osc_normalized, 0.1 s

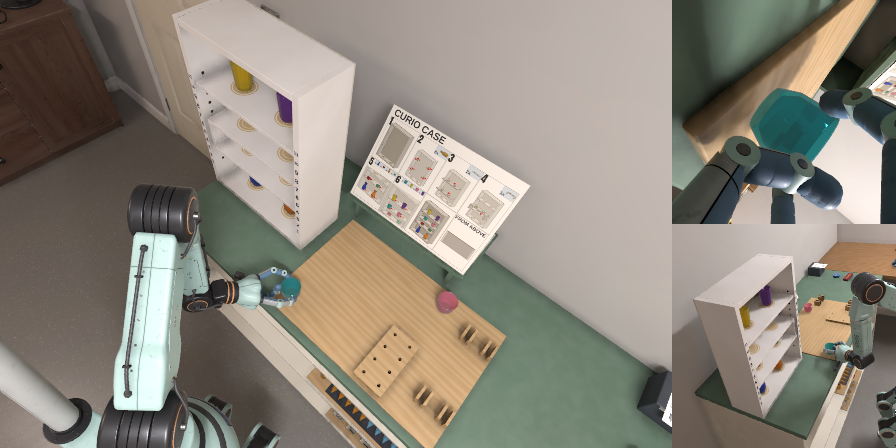R 406 -16 33, 62 -67 -42, 28 -31 91, 53, tips 0 28 102, 33 18 146, -34 18 147. Base. Camera 6 -301 1071, 54 21 -82, 45 -89 7

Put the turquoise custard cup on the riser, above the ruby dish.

[0.000, 0.000, 0.000, 0.000, 0.000, 0.000, 0.47, 0.000, 0.000, 0.000, 0.000, 0.000, 0.000, 0.000, 0.000, 0.000, 0.000, 0.000, 0.000]
